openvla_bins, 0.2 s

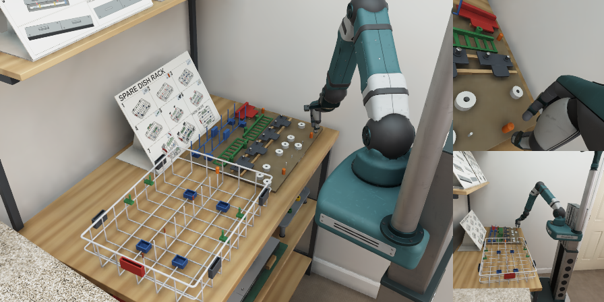R 328 -91 1726, 0 81 58, -8 -58 81, 11, tips 15 28 124, 15 65 126, 7 44 74. Base. Camera 998, 0 -81 -58

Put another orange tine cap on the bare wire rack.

126 130 130 128 127 127 30 128 128 128 128 128 128 128 128 128 128 128 128
